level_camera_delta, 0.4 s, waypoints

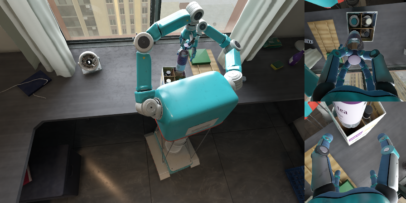R 278 890 902, -30 87 -38, -33 28 90, 126, tips 0 -71 123, 71 0 123, 0 71 123, -71 0 123. L 226 709 793, 0 100 0, -68 0 -74, 23, tips 0 15 122, 17 0 122, 0 -22 122, -19 0 122. Base. Camera 1930, 3 87 50, 100 -4 0

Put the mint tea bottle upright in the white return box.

R528483484533455496500i501500499m500500500r500500500 L500500500500500500485t500484491i464493472m500537472r535493475 B500500500
